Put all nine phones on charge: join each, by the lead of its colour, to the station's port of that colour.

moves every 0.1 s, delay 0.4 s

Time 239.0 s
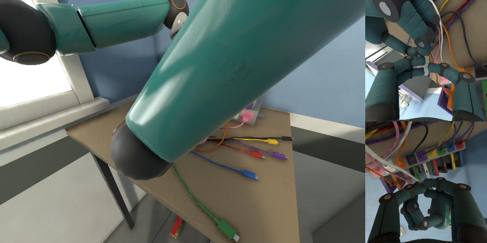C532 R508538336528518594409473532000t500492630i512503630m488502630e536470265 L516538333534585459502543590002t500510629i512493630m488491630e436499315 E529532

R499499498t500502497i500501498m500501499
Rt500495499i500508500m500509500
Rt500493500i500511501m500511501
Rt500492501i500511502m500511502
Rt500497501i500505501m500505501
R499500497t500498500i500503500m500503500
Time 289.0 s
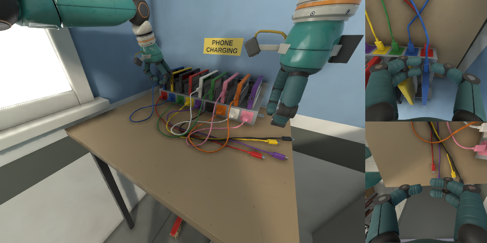C532 R546533305500600500553500585014t500484629i512515630m488515630e594472249 L477541390517596523416502554017t500518629i512483631m488484631e423486317 E529532

R489526515501495500500 L520486460499523499500
R489526515501494500500 L524488463498524499500
R490525515500494500500 L524489465498524499500
R491522513500495500500 L522491468499522499500
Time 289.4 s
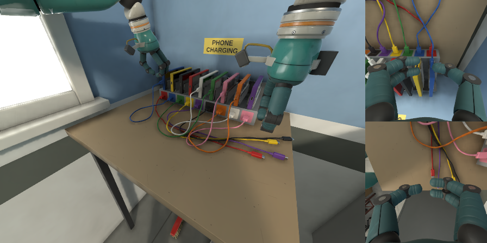C532 R543538308500600499549501587014t500484629i512515630m488515630e591474251 L477531381519596520422502562022t500520630i512481631m488481631e414482315 E529532

R492518511501496500500 L518493474499518499500
R495513507 L513495482499512499500
R497507504501499500500 L508497489499507500500
R499503502500499500500 L503499495499504500500
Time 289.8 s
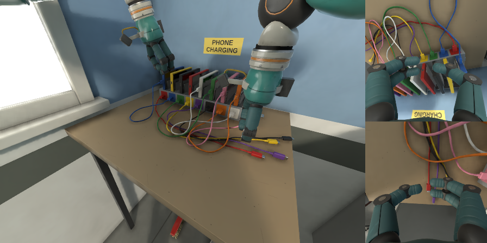C532 R538550315500600499542501591014t500484629i512515630m488515630e582481256 L486525363526596511449505586023t500521629i512480631m488481631e411481315 E529532

R500501501 L501500499
hold
hold
R500503499500502500500
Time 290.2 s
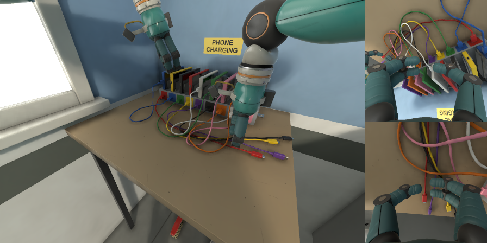C532 R536555318500600500538500593014t500484629i512515630m488515630e576484257 L493523354528596504468506594023t500521629i512480631m488481631e413481315 E529532

R501507498501505500500
R501512497501506500500
R502514497500505500500
R502513498500504500500
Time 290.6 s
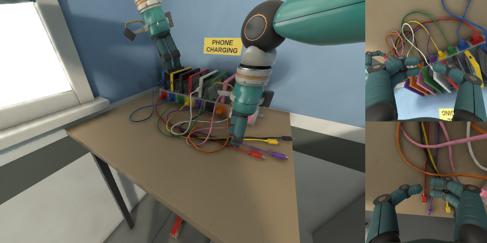C532 R536556318500600500538500593014t500484629i512515630m488515630e576484257 L493523354529596503468506595023t500521629i512480631m488481631e413481315 E529532

R501509499
R500506499
R500504500
hold
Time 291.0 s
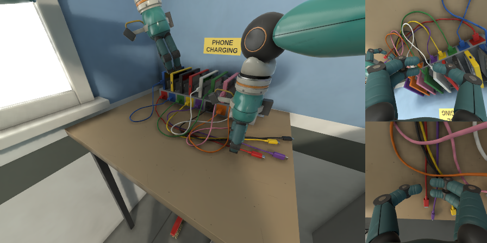C532 R536560317500600500544500590014t500484629i512515630m488515630e577487256 L493523354529596503468506595023t500521629i512480631m488481631e413481315 E529532

R500502500
Rm500501501
L500500500
Rt500504500i500497501m500497501
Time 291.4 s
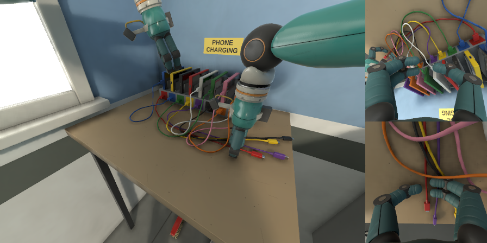C532 R537563317500600501546499589013t500484629i512515630m488514630e577489256 L493523354529596503468506595023t500521629i512480631m488481631e413481315 E529532

Rt500505500i500496500m500496500
Ri500496500m500495500
R500502499t500504500i500495500m500495500
Rt500503500i500495500m500495500
Rt500503500m500495500
Rt500503500i500495500m500495500
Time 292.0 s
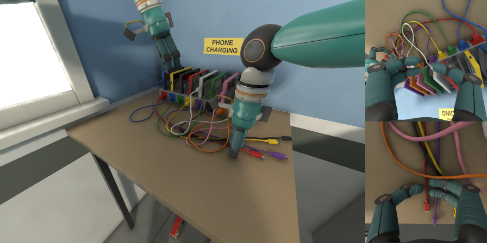C532 R537563317500600501546499589009t500487629i512513631m488513631e577489256 L493523354529596503468506595023t500521629i512480631m488481631e413481315 E529532

Rt500504500i500495500m500495500
Rt500504500m500495500
Rt500505500i500495500m500495500
Rt500501499i500499499m500499499
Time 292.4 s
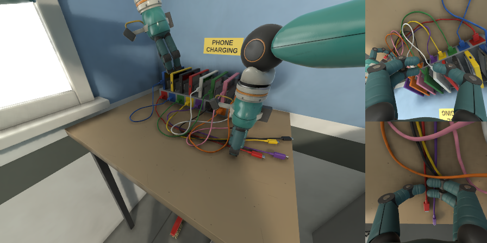C532 R537563317500600501546499589000t500491629i512509630m488508630e577489256 L493523354529596503468506595023t500521629i512480631m488481631e413481315 E529532

Rt500503497i500497498m500497498
Rt500505496i500495497m500495497
Rt500506496i500494497m500494497
hold
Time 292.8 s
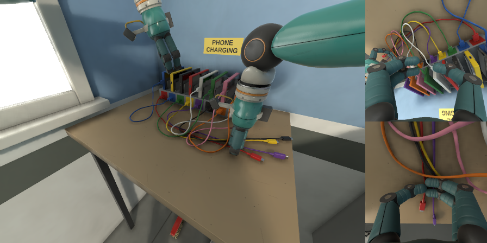C532 R537563317500600501546499589000t500493631i512506631m488506632e577489256 L493523354529596503468506595023t500521629i512480631m488481631e413481315 E529532

hold
hold
hold
hold
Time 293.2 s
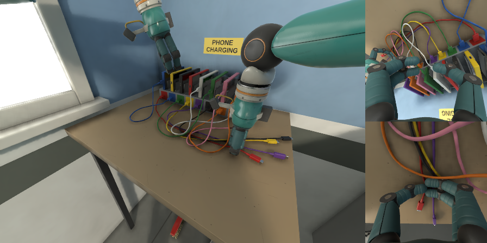C532 R537563317500600501546499589000t500493630i512506631m488505631e577489256 L493523354529596503468506595023t500521629i512480631m488481631e413481315 E529532

hold
R499500499t500508495i500493497m500492496
R499497499t500510493i500492496m500491495
R500493499
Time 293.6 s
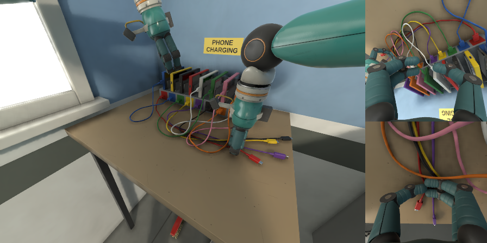C532 R537563317500600501546499589000t500493630i512505630m488505631e577489256 L493523354529596503468506595023t500521629i512480631m488481631e413481315 E529532

R500487500500499500500e503489501
R497477501502497497500
R494469502504494493500
R489475502506490489500
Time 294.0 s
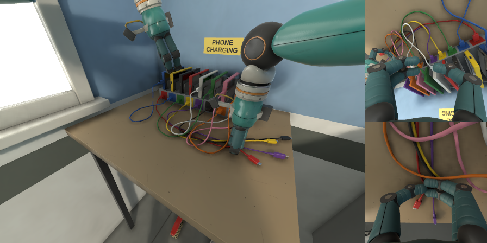C532 R537562317500600501546500589000t500493630i512504630m488505631e577488256 L493523354528596503468506595023t500521629i512480631m488481631e413481315 E529532

R485484503509486485500
R483489504511484484500
R484492504511484483500
R483494504510484483500
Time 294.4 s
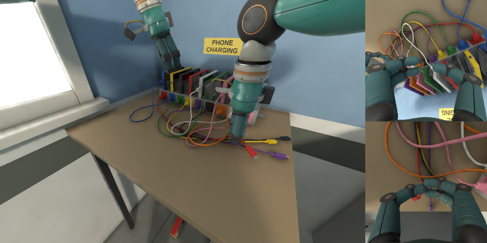C532 R535552318507600505540492592000t500493630i512504630m488505631e577482257 L493523354529596503468506595023t500521629i512480631m488481631e413481315 E529532

R483494504510484483500
R484494503511484483500e478488507
R485494503511484483500
R485494504511484484500
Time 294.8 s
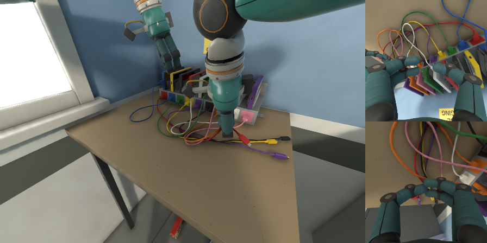C532 R528547320528593525512470595000t500493630i512504630m488505631e571475261 L493523354529596503468506595023t500521629i512480631m488481631e413481315 E529532

R484494504510484484500
R484494504510484483500
R485494503511484483500 L501500499
R485494503511484483500 L505501496500502500500
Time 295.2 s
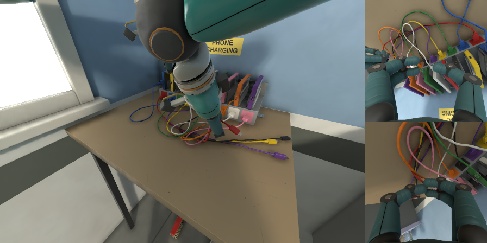C532 R522544322541577548479456588000t500493630i512504630m488505631e561471264 L493523354529596503468506595023t500521629i512480631m488481631e413481315 E529532

R486495504511484484500e477495501 L512502492499504500500
R486495505511484484500 L523503485498508499500
R486495505510484483500 L533503479497512499500
R488496507510485484500 L539504475496514499500
